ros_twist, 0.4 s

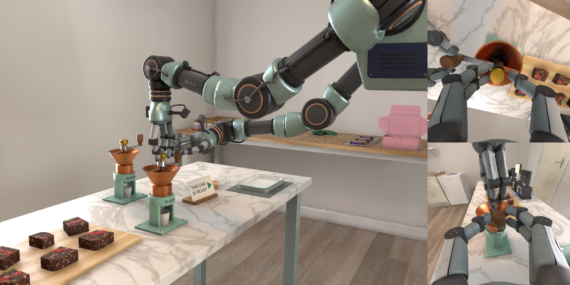R 631 22 206, 21 96 -17, 98 -21 0, 24, tips 0 -21 145, 12 19 147, -12 20 146. L 634 113 212, 0 0 -100, -20 98 0, 32, tips 0 25 145, 12 -24 147, -12 -24 146. Base. Camera 14 1005 422, 45 -88 -16, -89 -46 1

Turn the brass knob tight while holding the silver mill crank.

right_twist: {linear: {x: 0.000, y: 0.000, z: 0.000}, angular: {x: 0.00, y: 0.00, z: 0.00}}
right_gripper: {position: 0.024}
right_thumb: {thumb_x: 0.000, thumb_y: 0.000, thumb_z: 0.000}
right_index: {index_x: 0.000, index_y: 0.000, index_z: 0.000}
right_middle: {middle_x: 0.000, middle_y: 0.000, middle_z: 0.000}
left_twist: {linear: {x: -0.003, y: -0.002, z: -0.001}, angular: {x: 0.00, y: 0.01, z: 2.16}}
left_gripper: {position: 0.032}
left_thumb: {thumb_x: 0.000, thumb_y: 0.000, thumb_z: 0.000}
left_index: {index_x: 0.000, index_y: 0.000, index_z: 0.000}
left_middle: {middle_x: 0.000, middle_y: 0.000, middle_z: 0.000}
cmd_vel: {linear: {x: 0.000, y: 0.000}, angular: {z: 0.000}}
